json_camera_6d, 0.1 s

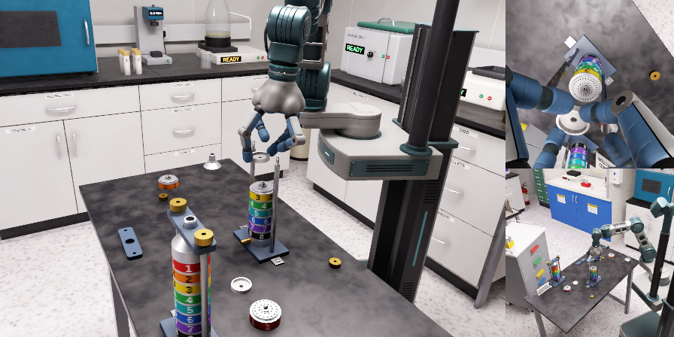R 42 -36 897, -11 92 38, 50 38 -78, 47, tips 0 -33 128, -3 0 149, 0 33 127, -58 0 159. Base. Camera 573, 4 -91 -42
{"arm": {"position": [0.042, -0.036, 0.897], "rotation": [0.858, -0.102, 0.504, 0.502, 0.379, -0.777], "gripper": 0.047, "thumb": [0.000, -0.033, 0.128], "index": [-0.003, 0.000, 0.149], "middle": [0.000, 0.033, 0.127], "ring": [-0.058, 0.000, 0.159]}, "base": [0.000, 0.000, 0.000]}

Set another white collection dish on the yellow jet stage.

{"arm": {"position": [0.049, -0.007, 0.915], "rotation": [0.849, -0.044, 0.526, 0.502, 0.375, -0.779], "gripper": 0.047, "thumb": [0.000, -0.033, 0.128], "index": [-0.007, 0.000, 0.146], "middle": [0.000, 0.033, 0.127], "ring": [-0.051, 0.000, 0.159]}, "base": [0.000, 0.000, 0.000]}
